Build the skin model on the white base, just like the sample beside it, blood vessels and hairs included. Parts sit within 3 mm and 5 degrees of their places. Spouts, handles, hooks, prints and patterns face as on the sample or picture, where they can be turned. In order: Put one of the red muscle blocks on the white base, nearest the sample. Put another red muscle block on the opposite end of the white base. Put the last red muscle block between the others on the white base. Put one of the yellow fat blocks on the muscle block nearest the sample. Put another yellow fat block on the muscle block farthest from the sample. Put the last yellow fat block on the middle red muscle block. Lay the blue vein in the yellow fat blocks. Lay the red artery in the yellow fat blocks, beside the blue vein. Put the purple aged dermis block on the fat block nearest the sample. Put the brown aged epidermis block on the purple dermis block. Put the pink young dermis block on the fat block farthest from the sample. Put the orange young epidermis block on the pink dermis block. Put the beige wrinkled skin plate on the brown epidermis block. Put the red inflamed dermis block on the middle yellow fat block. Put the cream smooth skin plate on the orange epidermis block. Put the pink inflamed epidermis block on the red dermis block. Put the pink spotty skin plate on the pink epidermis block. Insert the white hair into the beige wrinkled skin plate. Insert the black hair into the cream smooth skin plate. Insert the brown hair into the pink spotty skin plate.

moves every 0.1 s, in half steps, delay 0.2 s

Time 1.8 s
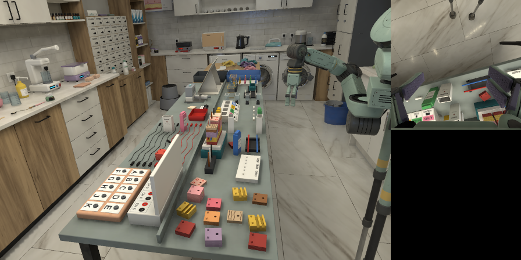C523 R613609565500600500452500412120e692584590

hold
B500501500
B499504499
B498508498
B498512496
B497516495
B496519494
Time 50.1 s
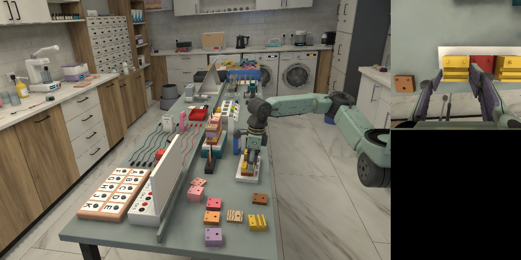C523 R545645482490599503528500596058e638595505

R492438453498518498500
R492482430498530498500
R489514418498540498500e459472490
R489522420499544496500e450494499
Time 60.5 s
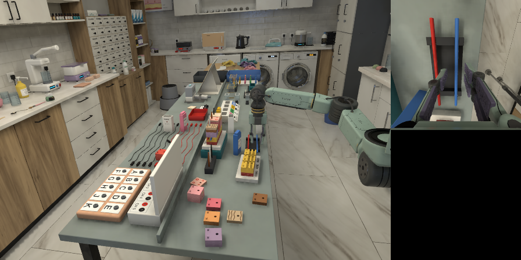C523 R567652553500600500598500480032e644602506

R500502500
hold
hold
R500500500500500500478
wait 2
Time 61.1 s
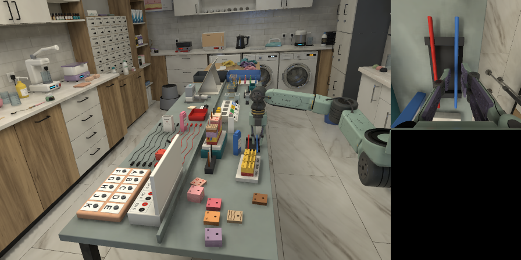C523 R567654553500600500598500480022e644602506

hold
hold
hold
hold
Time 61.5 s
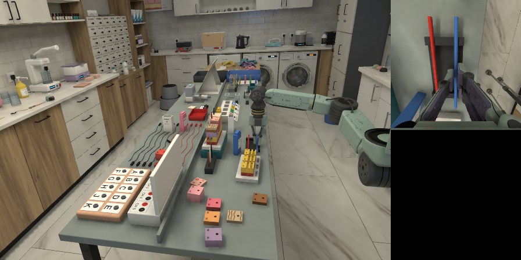C523 R567654553500600500598500480007e644602506

hold
R498484498
R497452494
R490428472
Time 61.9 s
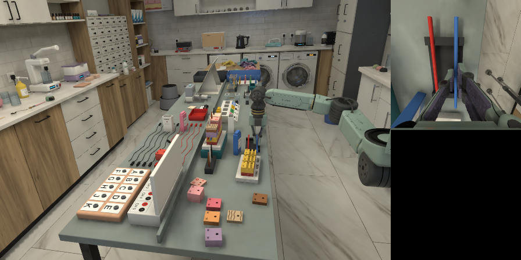C523 R567654553500600500598500480007e644602506

R476424438500502500500
R464442410500504498500
R459466391500506498500
R457488385498506500500
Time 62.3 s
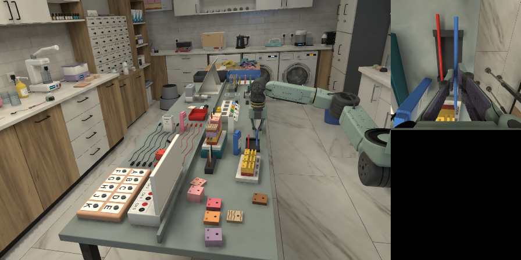C523 R565641546499600500598501479006e644596505

R456498383498506502500
R454504383e480494501
R452506380498504500500e469494502
R460510395498504500500e467494502
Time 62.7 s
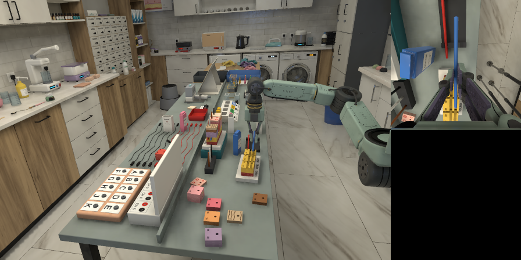C523 R556636522500600501597500475006e643590503

R467514417498504500500e471498502
R479514447
hold
R499502496
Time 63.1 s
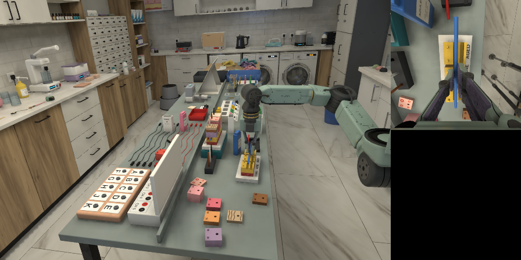C523 R548638500500600501596500473006e637589504

hold
R500500500
R500504500
R498512500
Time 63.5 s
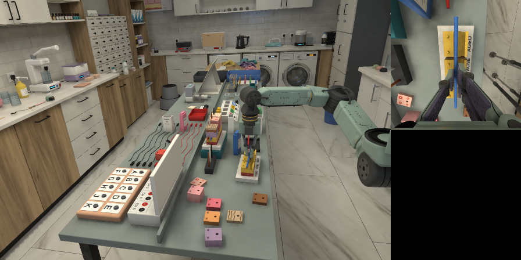C523 R547639497500600500596500472006e636589504

R498514500500500502500
R500512500
R502508500
hold
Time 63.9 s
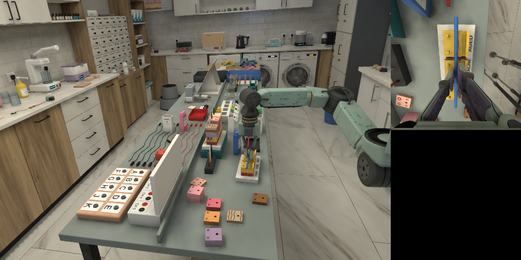C523 R546641497500600500596500472006e636590504

hold
hold
R500500500500500500510
R500500500500500500508
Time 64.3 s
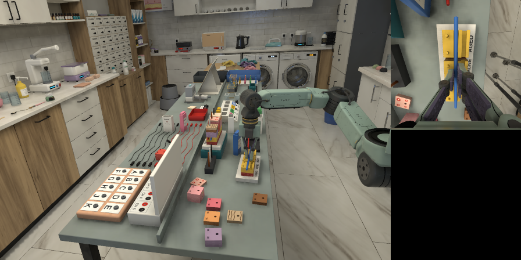C523 R546642497499600500596501472006e636591504

hold
hold
hold
hold
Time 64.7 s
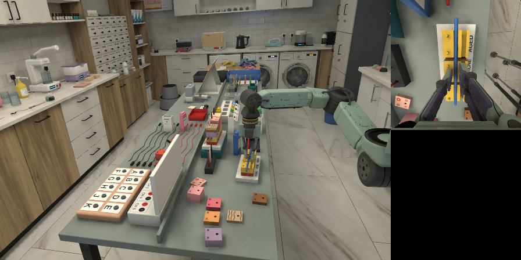C523 R546642497499600500596501472015e636591504

R499468504500500500508
R502438514
R511444554500498500500
R517474595
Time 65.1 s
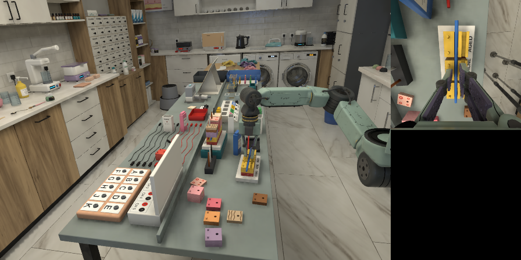C523 R546638497499600500596501472016e636590504

R523498622500496498500
R523508624500494498500
R523512626500494500500
R523516628502494500500
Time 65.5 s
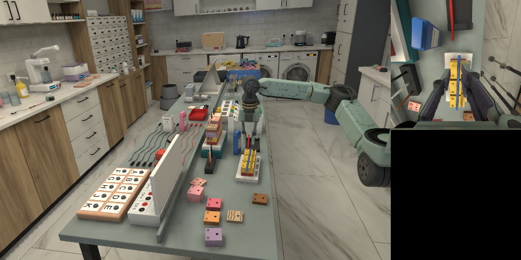C523 R550632518500600500597500475023e638588503

R522534618502494500500
R521550608
R514554585502498500500
R512548562
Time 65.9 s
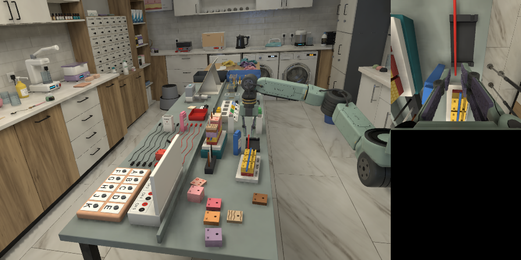C523 R555638544500600499598500479023e635593505

R505530533
hold
hold
hold
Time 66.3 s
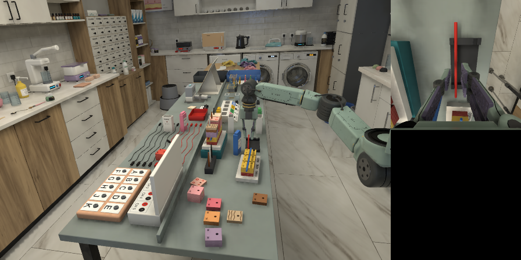C523 R557646555500600499598500479023e631598506

R500518502502498498500
R500534502
R500534500
R500524500
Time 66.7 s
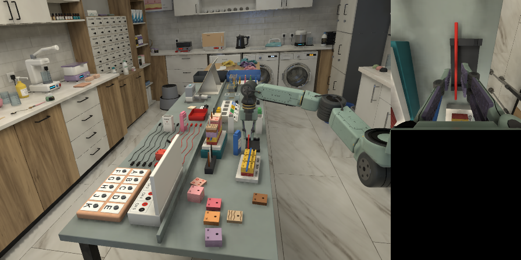C523 R557648555500600500598500480023e632599506

R500518500
R500514500
R500508500
hold
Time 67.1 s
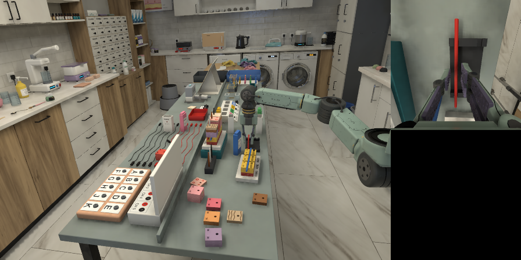C523 R557653555500600500598500480023e632601507

hold
R500500500500500500478
hold
hold
hold
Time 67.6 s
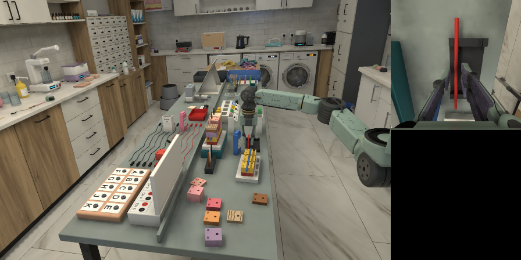C523 R557654555500600500598500480022e632602507

hold
hold
hold
hold
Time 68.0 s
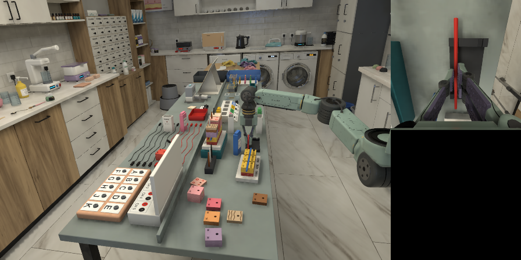C523 R557654555500600500598500480007e632602507

R500494498
R499466494
R498436484
R494418457500502500500e507464491
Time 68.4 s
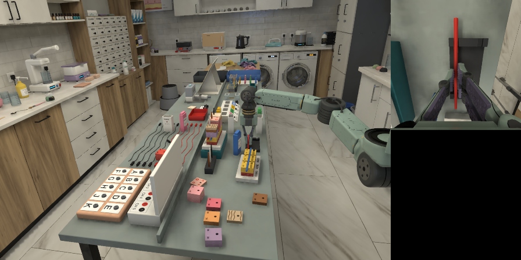C523 R557653555500600500598500480006e633602507

R492420428
R487452401500504500500
R486484381
R486506371498506500500
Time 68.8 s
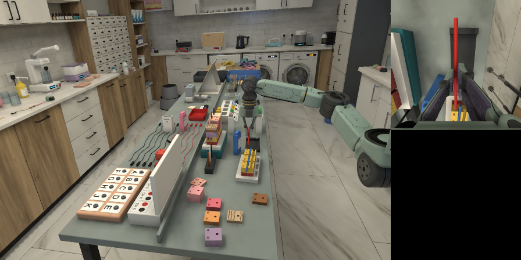C523 R556638546500600501598500479006e634594505

R484510371496506499500
R485512373496506499500
R485512377498504500500
R488514395498504500500e494500501
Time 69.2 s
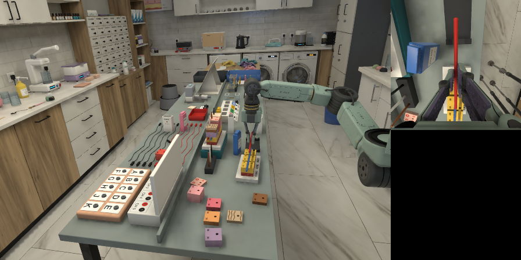C523 R553637520500600502597500475006e640591504

R491514422
R494510457
hold
R500500498
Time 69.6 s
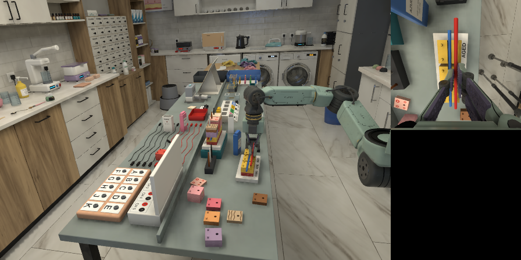C523 R551639498501600501596500473006e640590504

hold
R500502500
R498506500500502502500
R498510498
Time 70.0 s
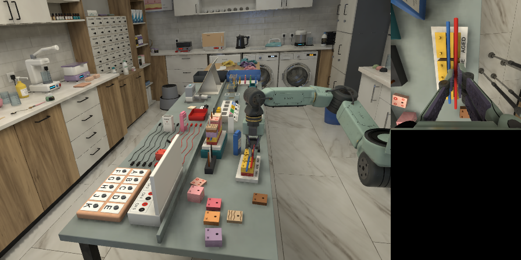C523 R550640496500600501596500473006e639590504

R500510500
R500508500
R500506500
hold
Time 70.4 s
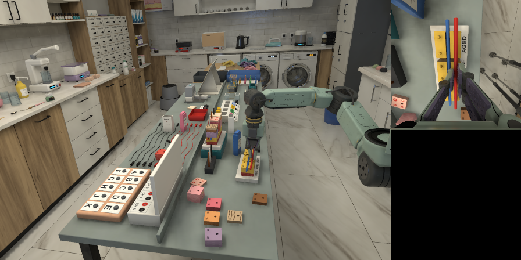C523 R550642496500600501596500472006e640591504

hold
hold
R500500500500500500510
R500500500500500500508
hold
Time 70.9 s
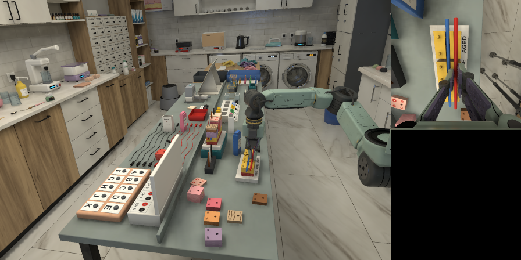C523 R550642496500600501596500472006e640591504

hold
hold
hold
R497468494500496500540
R490440482500488500540
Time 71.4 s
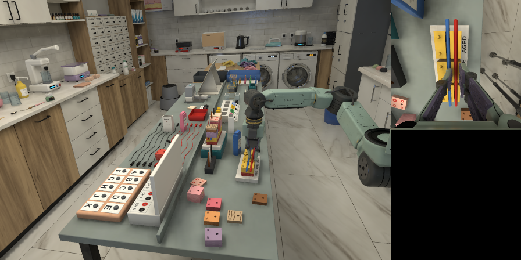C523 R550642496500600501596501472014e640591504

R476452452500468500540
R462482426500446500540
R457500419500436500500
R460504424500434500500
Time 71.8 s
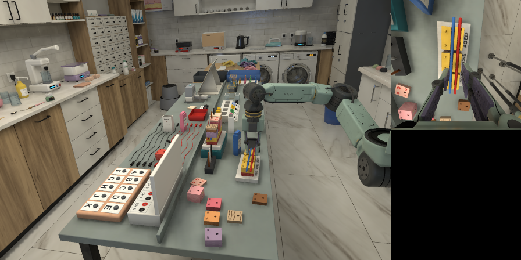C523 R548634491499600500598501483030e636587503

R465504431500434500500
R467504435500434500500e441522502
R468504441500436500500e443522500
R470504443500434500500
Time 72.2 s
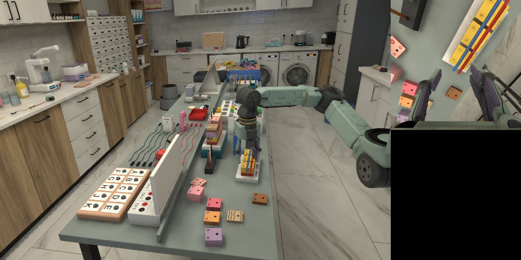C523 R539634475499600501595500531062e624588503

R470504443500434500500
R470504443498434500500
R471504446498434500500
R473502448500434500500e454494483
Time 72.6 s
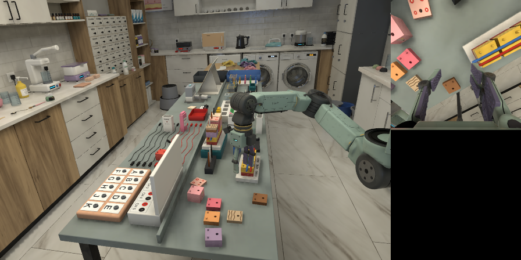C523 R533635462500600501569500572062e611592502

R473502448500436500500e458480480
R473502446500436500500
R471504446500434502500
R473506448500436502500
